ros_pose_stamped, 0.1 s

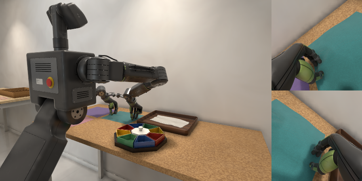R 532 -79 16, 2 5 -100, 100 2 2, 20, tips 15 22 125, 24 56 126, 6 58 125, -10 40 66, -22 39 60. L 541 121 16, 2 -6 -100, -100 1 -3, 19, tips 15 -24 124, 24 -59 125, 6 -58 126, -10 -40 66, -21 -39 59. Base. Camera -447 -692 386, 84 52 -14, 52 -85 1
right_pose: {position: {x: 0.5321, y: -0.0785, z: 0.0157}, orientation: {x: -0.701, y: -0.712, z: -0.025, w: 0.011}}
right_gripper: {position: 0.0197}
right_thumb: {thumb_x: 0.0147, thumb_y: 0.0223, thumb_z: 0.1248}
right_index: {index_x: 0.0238, index_y: 0.0563, index_z: 0.1256}
right_middle: {middle_x: 0.0062, middle_y: 0.0578, middle_z: 0.1254}
right_ring: {ring_x: -0.0097, ring_y: 0.0403, ring_z: 0.0662}
right_little: {little_x: -0.0216, little_y: 0.0390, little_z: 0.0597}
left_pose: {position: {x: 0.5409, y: 0.1214, z: 0.0158}, orientation: {x: 0.703, y: -0.711, z: 0.030, w: 0.012}}
left_gripper: {position: 0.0193}
left_thumb: {thumb_x: 0.0146, thumb_y: -0.0243, thumb_z: 0.1243}
left_index: {index_x: 0.0236, index_y: -0.0591, index_z: 0.1254}
left_middle: {middle_x: 0.0064, middle_y: -0.0582, middle_z: 0.1260}
left_ring: {ring_x: -0.0100, ring_y: -0.0402, ring_z: 0.0664}
left_little: {little_x: -0.0211, little_y: -0.0389, little_z: 0.0595}
base: {forward: 0.0000, left: 0.0000, turn_left: 0.000}

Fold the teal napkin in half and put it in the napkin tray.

right_pose: {position: {x: 0.5325, y: -0.0795, z: 0.0134}, orientation: {x: -0.702, y: -0.712, z: -0.026, w: 0.009}}
right_gripper: {position: 0.0012}
right_thumb: {thumb_x: 0.0146, thumb_y: 0.0262, thumb_z: 0.1241}
right_index: {index_x: 0.0238, index_y: 0.0503, index_z: 0.1256}
right_middle: {middle_x: 0.0062, middle_y: 0.0528, middle_z: 0.1254}
right_ring: {ring_x: -0.0098, ring_y: 0.0406, ring_z: 0.0660}
right_little: {little_x: -0.0210, little_y: 0.0392, little_z: 0.0591}
left_pose: {position: {x: 0.5395, y: 0.1214, z: 0.0123}, orientation: {x: 0.703, y: -0.710, z: 0.028, w: 0.013}}
left_gripper: {position: 0.0142}
left_thumb: {thumb_x: 0.0146, thumb_y: -0.0244, thumb_z: 0.1244}
left_index: {index_x: 0.0236, index_y: -0.0541, index_z: 0.1254}
left_middle: {middle_x: 0.0064, middle_y: -0.0522, middle_z: 0.1250}
left_ring: {ring_x: -0.0099, ring_y: -0.0403, ring_z: 0.0663}
left_little: {little_x: -0.0211, little_y: -0.0389, little_z: 0.0598}
base: {forward: -0.0001, left: 0.0000, turn_left: 0.000}
